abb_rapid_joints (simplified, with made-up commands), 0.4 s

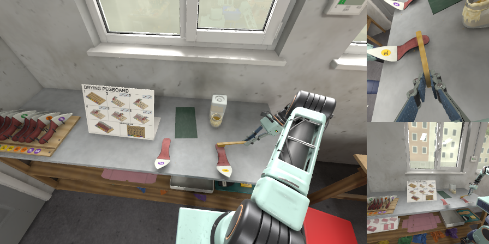R joints 30 75 -5 57 28 85 42, 508 -171 48, -23 61 -76, 97 14 -19, 13. Torso joints 408. Base. Head 6 49. Camera -2 143 761, 66 7 -75, 10 -99 0
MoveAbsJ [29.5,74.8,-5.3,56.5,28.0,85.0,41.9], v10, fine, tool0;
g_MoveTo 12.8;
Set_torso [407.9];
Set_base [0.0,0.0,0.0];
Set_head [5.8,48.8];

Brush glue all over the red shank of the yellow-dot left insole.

MoveAbsJ [29.3,72.3,-5.7,62.2,27.4,82.3,40.3], v60, fine, tool0;
g_MoveTo 9.1;
Set_base [0.0,0.1,0.0];
Set_head [5.6,48.7];
